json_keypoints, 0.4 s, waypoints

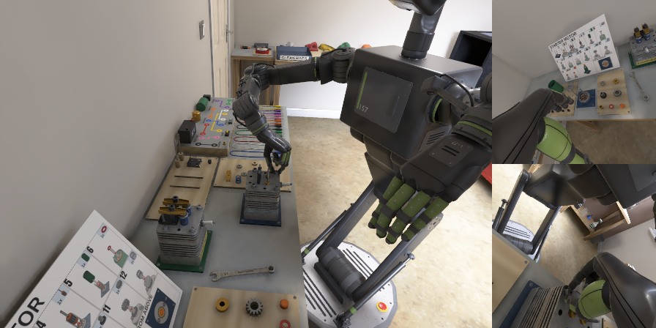R 368 -89 131, 13 22 -97, -83 56 1, 0, tips 15 35 123, 16 58 124, 6 44 69, -9 40 61, -21 39 55. L 405 345 339, 0 0 -100, -100 0 0, 96, tips 15 12 123, 21 -106 124, 4 -106 125, -13 -107 122, -28 -104 102. Base. Camera 780 530 652, -36 -74 -56, -90 43 2
{"right": {"points": [352.0, -114.8, 246.7, 376.1, -94.5, 130.5, 359.1, -83.1, 130.8], "thumb": [14.8, 35.4, 123.4], "index": [16.2, 58.3, 124.5], "middle": [6.4, 43.6, 69.0], "ring": [-9.5, 40.1, 61.1], "little": [-20.7, 39.4, 55.5]}, "left": {"points": [405.5, 345.2, 458.7, 347.2, 344.8, 338.8, 463.2, 344.9, 338.5], "thumb": [15.0, 12.0, 123.1], "index": [21.1, -105.7, 124.2], "middle": [4.0, -106.2, 125.3], "ring": [-12.6, -106.9, 121.5], "little": [-28.2, -104.4, 102.2]}, "base": [0.0, 0.0, 0.000]}

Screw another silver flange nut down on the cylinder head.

{"right": {"points": [337.0, -99.0, 246.0, 369.2, -99.7, 129.9, 363.9, -80.4, 130.1], "thumb": [16.9, 45.7, 119.9], "index": [17.9, 47.2, 120.3], "middle": [6.5, 43.7, 65.0], "ring": [-9.5, 41.3, 57.2], "little": [-20.7, 39.4, 53.5]}, "left": {"points": [405.0, 344.3, 459.1, 346.7, 344.0, 339.2, 462.7, 344.1, 338.9]}}
